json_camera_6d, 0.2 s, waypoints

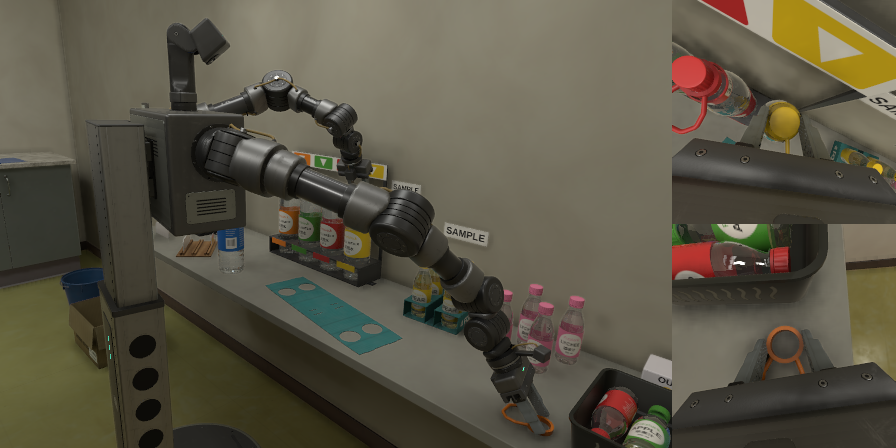R 415 397 904, 49 87 -9, -53 21 -82, 49. L 85 -121 1557, 23 71 67, 88 14 -45, 42. Base. Camera 629, 4 -96 -27
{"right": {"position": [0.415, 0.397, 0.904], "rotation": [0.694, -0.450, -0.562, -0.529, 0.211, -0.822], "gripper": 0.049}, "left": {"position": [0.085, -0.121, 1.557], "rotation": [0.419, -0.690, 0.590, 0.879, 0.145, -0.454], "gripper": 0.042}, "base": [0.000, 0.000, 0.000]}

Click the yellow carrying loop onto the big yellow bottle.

{"right": {"position": [0.417, 0.398, 0.906], "rotation": [0.696, -0.449, -0.560, -0.529, 0.207, -0.823], "gripper": 0.039}, "left": {"position": [0.084, -0.101, 1.563], "rotation": [0.435, -0.672, 0.599, 0.876, 0.163, -0.453], "gripper": 0.042}, "base": [0.000, 0.000, 0.000]}
